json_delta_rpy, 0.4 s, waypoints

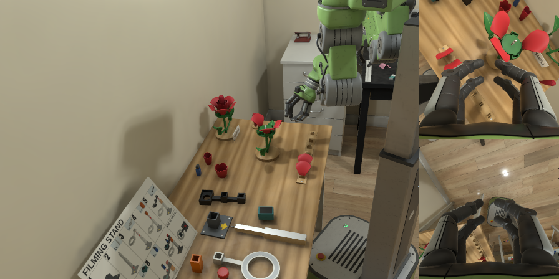R 282 -497 261, 0 0 -100, -99 -17 0, 18, tips 18 -17 147, 18 17 147, -18 17 147, -18 -17 147. L 360 39 204, 25 54 -80, 97 -21 16, 18, tips 18 17 147, 18 -17 147, -18 -17 146, -18 17 147. Base. Camera -434 1219 1094, 63 -54 -56, -71 -69 -14

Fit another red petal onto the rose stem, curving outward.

{"right": {"position": {"x": -0.3, "y": 0.5, "z": 0.3}, "rotation": {"roll": -0.1, "pitch": 0.1, "yaw": 0.2}, "grip": 0.15, "index": {"index_x": 0.0, "index_y": -0.1, "index_z": 0.0}, "middle": {"middle_x": 0.0, "middle_y": 0.1, "middle_z": -0.3}, "ring": {"ring_x": 0.0, "ring_y": 0.1, "ring_z": 0.0}}, "left": {"position": {"x": -49.0, "y": 10.8, "z": -52.1}, "rotation": {"roll": 5.0, "pitch": 25.9, "yaw": -21.8}, "thumb": {"thumb_x": 0.0, "thumb_y": 0.6, "thumb_z": -0.8}, "index": {"index_x": 0.0, "index_y": -0.6, "index_z": -0.4}, "middle": {"middle_x": 0.0, "middle_y": 0.7, "middle_z": -0.4}, "ring": {"ring_x": 0.0, "ring_y": 0.1, "ring_z": 0.0}}}
